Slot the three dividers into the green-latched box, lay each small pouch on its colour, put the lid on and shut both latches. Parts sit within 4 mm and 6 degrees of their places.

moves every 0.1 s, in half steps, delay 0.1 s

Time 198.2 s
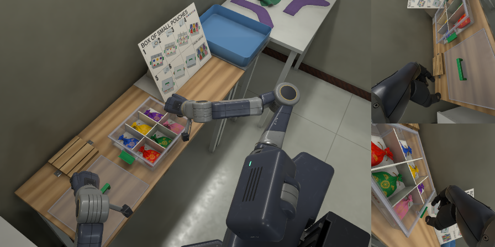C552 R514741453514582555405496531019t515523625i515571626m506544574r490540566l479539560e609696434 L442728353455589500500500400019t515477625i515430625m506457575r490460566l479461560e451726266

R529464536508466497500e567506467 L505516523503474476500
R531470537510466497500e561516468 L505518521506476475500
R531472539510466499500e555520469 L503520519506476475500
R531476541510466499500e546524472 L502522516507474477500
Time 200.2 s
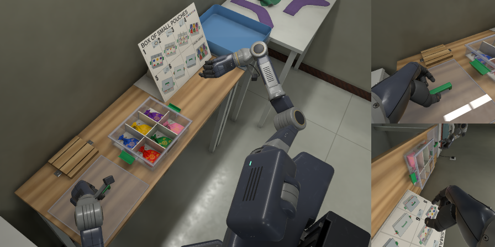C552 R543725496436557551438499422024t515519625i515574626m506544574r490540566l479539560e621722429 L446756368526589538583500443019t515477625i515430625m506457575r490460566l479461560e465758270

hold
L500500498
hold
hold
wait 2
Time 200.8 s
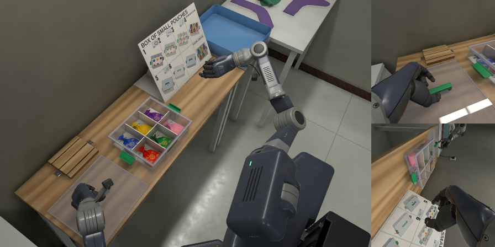C552 R543725496436557551437500422024t515519625i515574626m506544574r490540566l479539560e621722429 L446757368526587543585500447019t515477625i515430625m506457575r490460566l479461560e467761269

L501500496
hold
R501496496
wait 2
L500508498e501498496
L500518500
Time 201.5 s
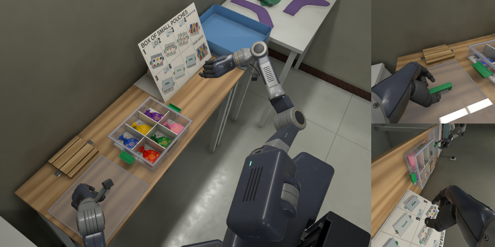C552 R543725496436557551437500422024t515519625i515574626m506544574r490540566l479539560e621722429 L446757367526587543585500447019t515477625i515430625m506457575r490460566l479461560e467761269

L500520500
L500520498
L502518498
L500516498
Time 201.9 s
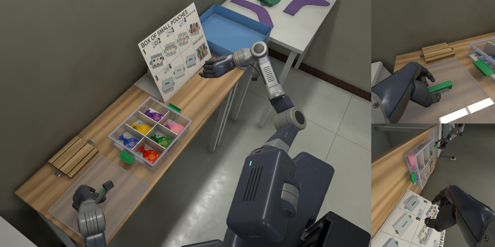C552 R543725496436557551437500422024t515519625i515574626m506544574r490540566l479539560e621722429 L446762368526587543585500447019t515477625i515430625m506457575r490460566l479461560e469762268

hold
L501502496
hold
Lt500494500i500505500
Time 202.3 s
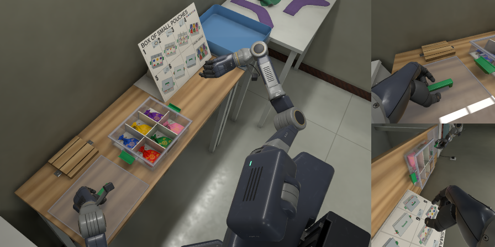C552 R543725496436557551437500422024t515519625i515574626m506544574r490540566l479539560e621722429 L446764368526587543585500447019t515477625i515430625m506457575r490460566l479461560e470764268

hold
Li500505500
Lt500495500i500505500
Lt500496500i500505500
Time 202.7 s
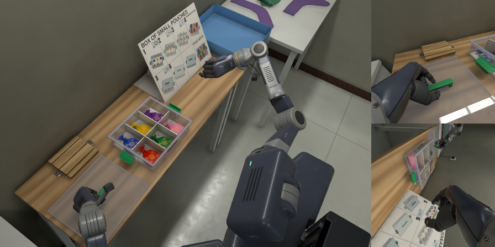C552 R543725496436557551437500422024t515519625i515574626m506544574r490540566l479539560e621722429 L446764368526587543585500447011t515471625i515434625m506457575r490460566l479461560e470764268

Lt500496500i500505500
Lt500495500i500505500
Lt500495500i501506500
Lt501496499i501504499m500500499
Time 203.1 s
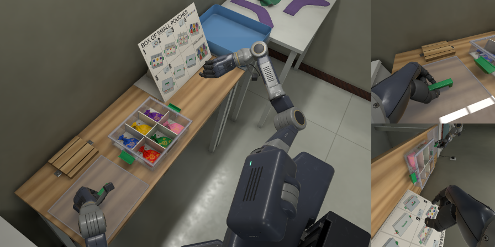C552 R543725496436557551437500422024t515519625i515574626m506544574r490540566l479539560e621722429 L446764368526587543585500447004t515467625i515439626m506457575r490460566l479461560e470764268

Lt501491497i502509497m500500497r500500498l500500498
Lt501486494i502514494r500500497
Lt501486495m500500497l501500497
Lt501484495i502515495m500500497r500500497
Lm500500497r500500497l501499498
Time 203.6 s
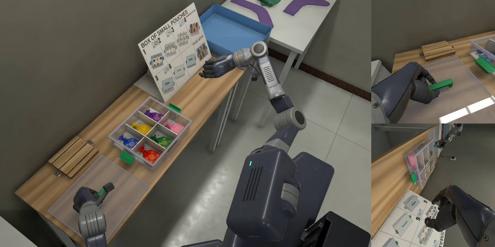C552 R543725496436557551437500422024t515519625i515574626m506544574r490540566l479539560e621722429 L446764368526587542585500447003t515467624i516441625m506456572r490460563l479461557e470764268

Lm500500497l501500498
Lm500500497r500500497l500500498
hold
L500488498m500500497r500499497l500500498
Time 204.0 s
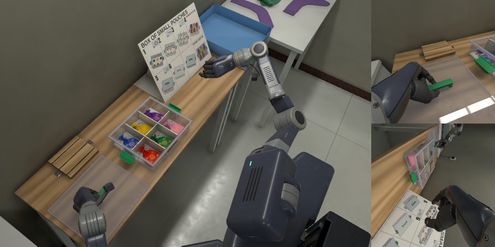C552 R543725496436557551437500422024t515519625i515574626m506544574r490540566l479539560e621722429 L446764368526587543585500447003t515466624i516441626m507456568r491460560l479460554e470764268

L500470498
L502448498t502485495m500500497l500499498
L504430501r499499498
L512428516e456448528
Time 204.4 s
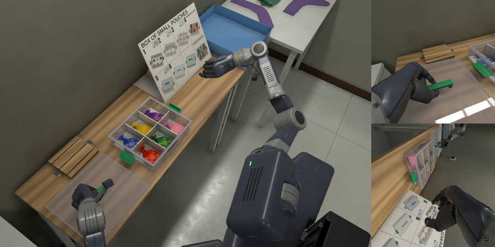C552 R543725496436557551437500422024t515519625i515574626m506544574r490540566l479539560e621722429 L447756368526587543585500447003t514466624i516440626m507456565r491459557l479460552e467761269

L525438540m500499498r499499499l500499499e458448543
L535454557500502500500e468456558
L541472570e479464568
L546484575r500498499e488470571
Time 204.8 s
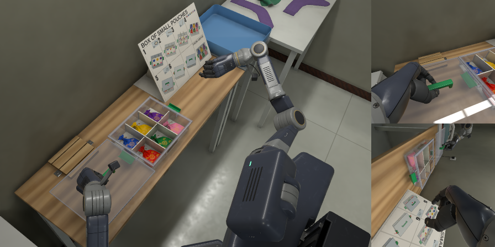C552 R543725496436557551437500422024t515519625i515574626m506544574r490540566l479539560e621722429 L452744378527587542584500446003t514466624i516440626m507455562r490458556l478459551e459750278

L548488575e494474572
L546490575e500476571
L546494577500502500500e506476574
L546496577e510476572
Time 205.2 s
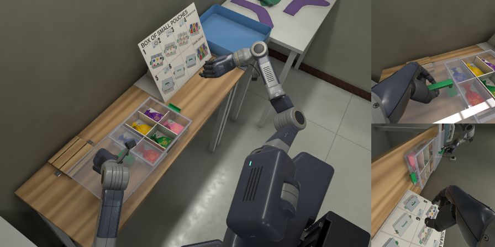C552 R543725496436557551437500422024t515519625i515574626m506544574r490540566l479539560e621722429 L463742395527587542584500446003t514466624i516440626m507455562r490457555l478459551e457744294

L546496575e515478571
L546496575502500500500e521480569
L548498575e523478566
L548500575502502500500e527476566
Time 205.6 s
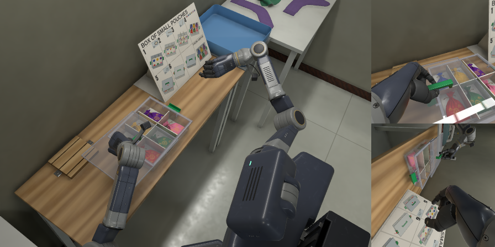C552 R543725496436557551437500422024t515519625i515574626m506544574r490540566l479539560e621722429 L473742413528587541584499445003t514466624i516440626m507455562r490457555l478459551e461739309

L546502577e533476567
L544502575e538476564
L545504573e542480560
L538506560e537480552
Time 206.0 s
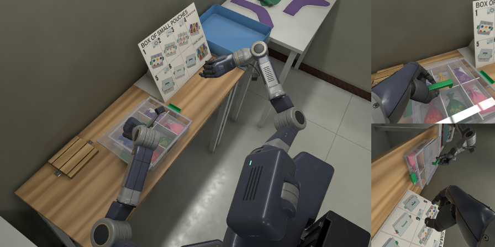C552 R543725496436557551437500422024t515519625i515574626m506544574r490540566l479539560e621722429 L483743430528587541583500445003t515466624i516440626m507455562r490457555l478459551e468733324

L529508542
L515504524
L507500509
hold
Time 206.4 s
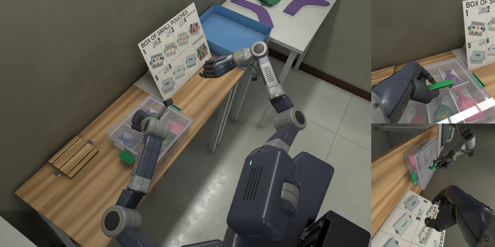C552 R543725496436557551437500422024t515519625i515574626m506544574r490540566l479539560e621722429 L488745439528587541583500445003t514466624i516440626m507455562r490457555l478459551e474731332

L501498496
hold
L499502496502500500500t504485495
L499508494504496501500
